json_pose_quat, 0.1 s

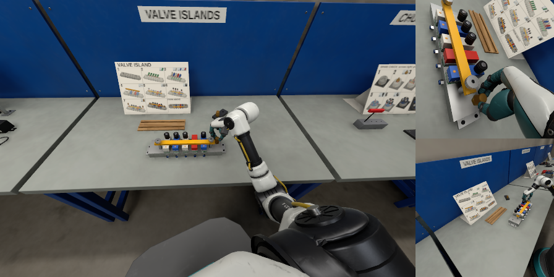R 488 -265 66, 0 1 -100, 90 43 0, 12, tips 12 33 123, 24 60 125, 8 61 125, -10 40 61, -21 41 55. Base. Head -23 46. Camera 87 -36 571, 61 -27 -74, -39 -92 2
{"arm": {"position": [0.488, -0.265, 0.066], "rotation": [0.001, -0.532, -0.847, -0.002], "gripper": 0.012, "thumb": [0.012, 0.033, 0.123], "index": [0.024, 0.060, 0.125], "middle": [0.008, 0.061, 0.125], "ring": [-0.010, 0.040, 0.061], "little": [-0.021, 0.041, 0.055]}, "base": [0.000, 0.000, 0.000], "head": [-0.402, 0.795]}

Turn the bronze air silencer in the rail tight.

{"arm": {"position": [0.489, -0.265, 0.066], "rotation": [0.001, -0.634, -0.773, 0.002], "gripper": 0.001, "thumb": [0.020, 0.068, 0.106], "index": [0.021, 0.044, 0.119], "middle": [0.005, 0.043, 0.116], "ring": [-0.010, 0.040, 0.059], "little": [-0.021, 0.040, 0.054]}}
